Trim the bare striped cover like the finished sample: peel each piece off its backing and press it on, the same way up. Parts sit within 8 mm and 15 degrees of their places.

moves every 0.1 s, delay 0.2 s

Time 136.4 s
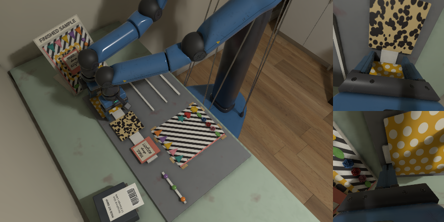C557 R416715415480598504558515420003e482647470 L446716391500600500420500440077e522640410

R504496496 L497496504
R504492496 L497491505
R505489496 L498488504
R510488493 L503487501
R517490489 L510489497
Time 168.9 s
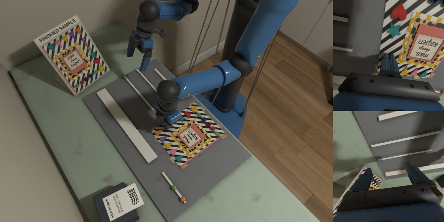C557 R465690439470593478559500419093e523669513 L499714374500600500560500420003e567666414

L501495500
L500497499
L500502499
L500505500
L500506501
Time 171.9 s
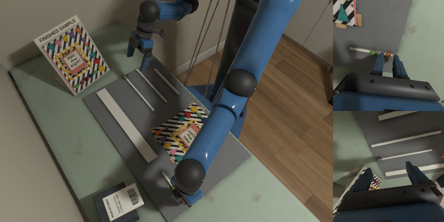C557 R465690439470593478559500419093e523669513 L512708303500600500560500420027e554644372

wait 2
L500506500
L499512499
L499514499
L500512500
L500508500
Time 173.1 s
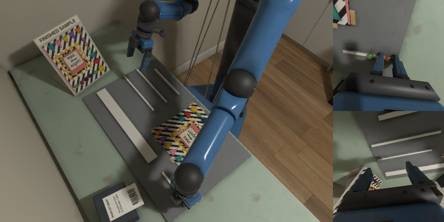C557 R465690439470593478559500419093e523669513 L512715303500600500560500420027e553642371

hold
L500500500
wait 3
L500498500500500500495
L500495501
L500491507
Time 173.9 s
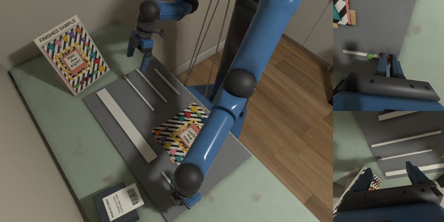C557 R465690439470593478559500419093e523669513 L512715303500600500560500420015e553642371

L498487515
L496488528
L495491539
L494495548
L493498552
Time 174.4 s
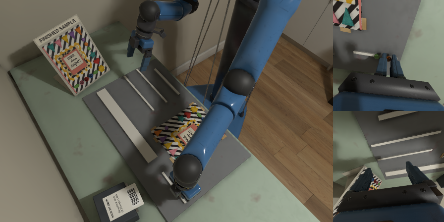C557 R465690439470593478559500419093e523669513 L511709312500600499560499420015e556651381

L493500554
L493500554
L493500554
L493501555
L493502554
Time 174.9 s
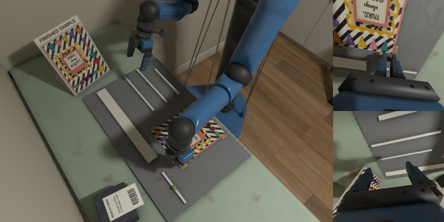C557 R465690439470593478559500419093e523669513 L507708338500600499560499420015e560660397

L493503553
L493504550
L494506544
L496508531
L497508519
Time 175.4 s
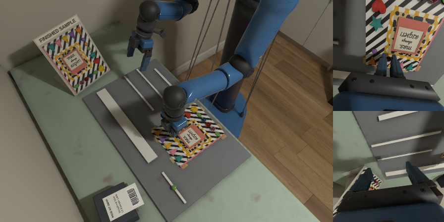C557 R465690439470593478559500419093e523669513 L503709369501600499560499420015e569666414

L498505509
hold
L500500501
hold
hold
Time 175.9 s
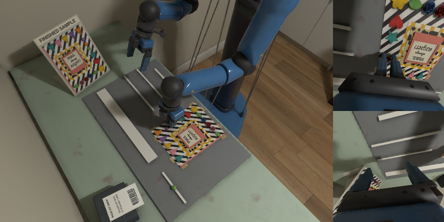C557 R465690439470593478559500419093e523669513 L502712377500600500560500420015e570667416

hold
L501505500
L501510499
L501509499
L500506500500500500510
L500503501500500500506
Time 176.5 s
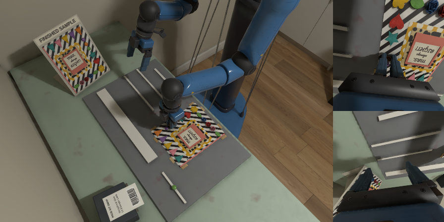C557 R465690439470593478559500419093e523669513 L503715376501600500560500420015e571667416

hold
hold
hold
hold
hold
hold
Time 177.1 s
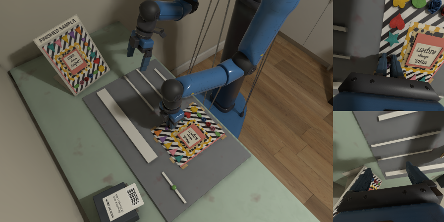C557 R465690439470593478559500419093e523669513 L502716377500600500560500420020e571667416

L500499500
L500493500
L500488500500500500492
L502491501
L503497502
hold
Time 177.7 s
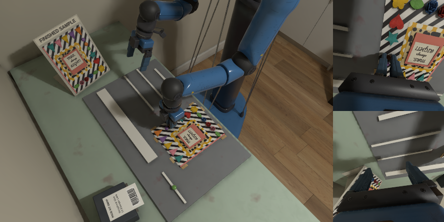C557 R465690439470593478559500419093e523669513 L503713377500600500560500420013e571667416

hold
L500500500500500500494
hold
hold
L500502500
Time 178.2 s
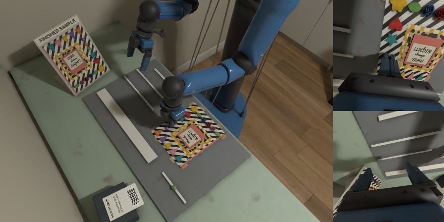C557 R465690439470593478559500419093e523669513 L503713377501600500560500420003e571667417

L500505500
L501506500
L501505500
L500499500
L500496500
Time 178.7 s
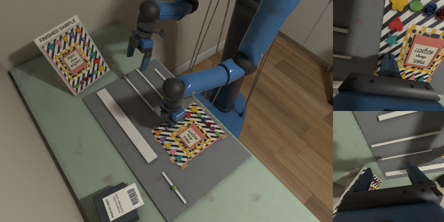C557 R465690439470593478559500419093e523669513 L503714377500600500560500420003e571667417

hold
L500501500
L500505500
L500506500
L500505500
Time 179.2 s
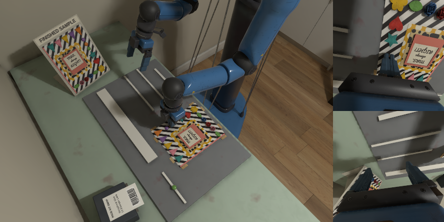C557 R465690439470593478559500419093e523669513 L503714377501600500560500420003e571667417

hold
hold
L500497500
L500490499500500500524
L500485494
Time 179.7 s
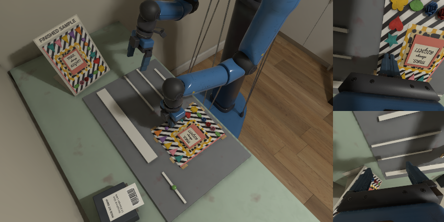C557 R465690439470593478559500419093e523668513 L503714377500600500560500420003e571667417

L501486488
L501489477
L501491466
L501494458
L501498455
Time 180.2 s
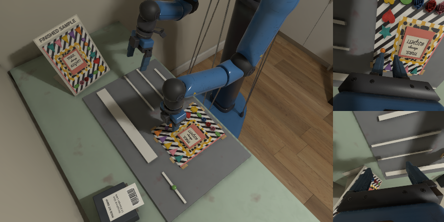C557 R465690439470593478559500419093e523669513 L503708369500600500560500420027e569666414

L501500454
L501499454
L501499454
L501499453
L502500453
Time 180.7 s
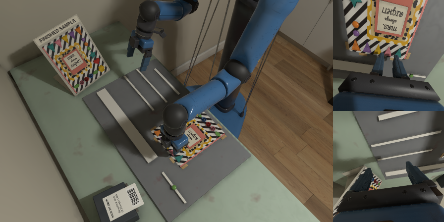C557 R465690439470593478559500419093e523669513 L504707344500600500560500420027e561662401

L501500454
L501500458
L501500463
L501500474
L501500484
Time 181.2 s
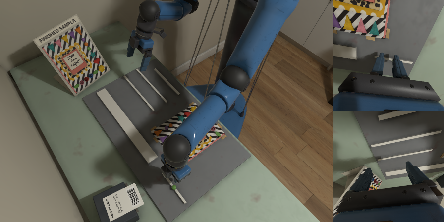C557 R465690439470593478559500419093e523669513 L505708318500600500560500420027e553650381

L500500493
L500500497
L500500500
hold
hold
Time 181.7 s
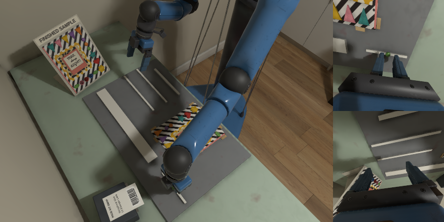C557 R465690439470593478559500419093e523669513 L505708313500600500560500420027e552647378

L500500500
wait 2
L500505500
L500511500
L500514501
L500512500
L500508500
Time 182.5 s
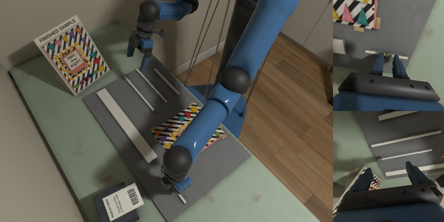C557 R465690439470593478559500419093e523669513 L505710313500600500560500420027e552647378

L500505500
hold
hold
L500499500500500500483
hold
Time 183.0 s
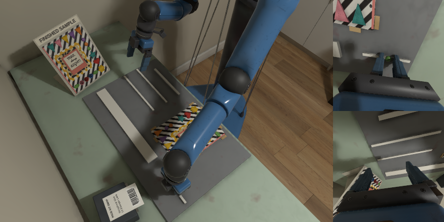C557 R465690439470593478559500419093e523669513 L505714313500600500560500420027e551647377

L500500500
hold
hold
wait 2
L500498500500500500495
L500495501
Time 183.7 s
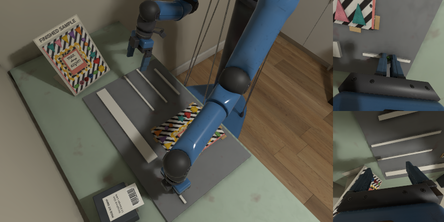C557 R465690439470593478559500419093e523669513 L505715313500600500560500420015e551647377

L501490507
L501487514
L501488525
L501491536
L501495544
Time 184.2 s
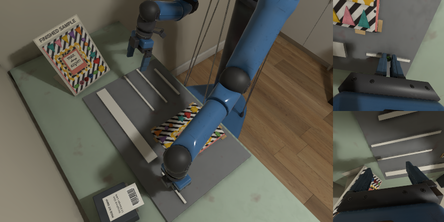C557 R465690439470593478559500419093e523669513 L505711316500600500560500420015e553649380

L501497547
L501499549
L501501550
L502501549
L502500549
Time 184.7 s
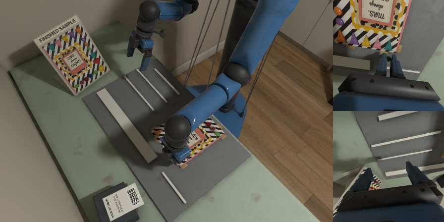C557 R465690439470593478559500419093e523669513 L505708339500600499560499420015e560660397

L501501549
L501503548
L501504544
L501506539
L501507529
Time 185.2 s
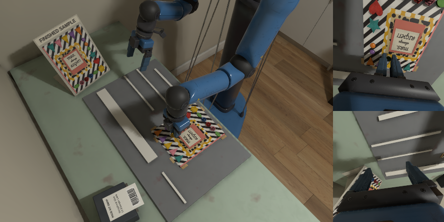C557 R465690439470593478559500419093e523669513 L506708366500600499560499420015e569666413

L501507518
L500505508
L500502502
hold
L500500500
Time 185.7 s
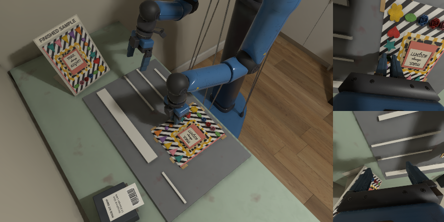C557 R465690439470593478559500419093e523669513 L507712380500600500560499420015e575668419

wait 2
L500505500
L500510500
L500510501
L500506501500500500510
L500502500500500500506
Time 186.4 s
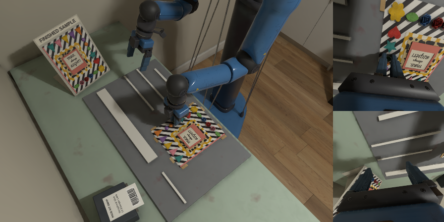C557 R465690439470593478559500419093e523669513 L507714380500600500560500420015e575668419

hold
L500500500
hold
hold
L501499500
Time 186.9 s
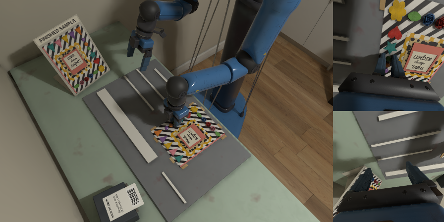C557 R465690439470593478559500419093e523669513 L507716380500600500560500420021e575668419

L501493500
L500489500500500500492
L501491501
L503497502
hold
hold
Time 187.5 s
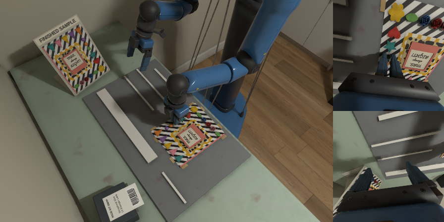C557 R465690439470593478559500419093e523669513 L507712380500600500560500420013e576668419

L500499500500500500494
hold
L500500500
L500503501
L500505501
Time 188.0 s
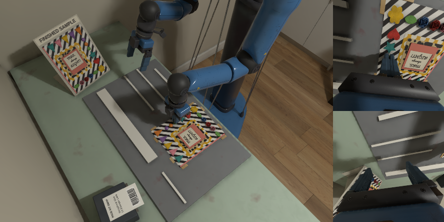C557 R465690439470593478559500419093e523669513 L508712380500600500560500420003e576668419

L500506500
L500505500
L500499500
L500495500
L500497500
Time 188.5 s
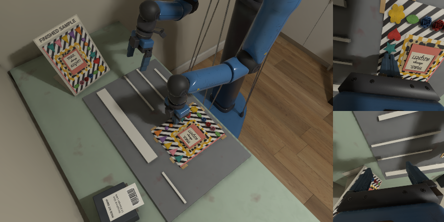C557 R465690439470593478559500419093e523669513 L507714380500600500560500420003e576668419

L500502500
L500505500
L500506500
hold
hold
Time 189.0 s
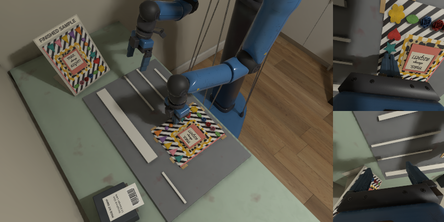C557 R465690439470593478559500419093e523668513 L507714380500600500560500420003e576668419

hold
L501497500
L502489500500500500540
L505484499500500501540
L512482497499500503540
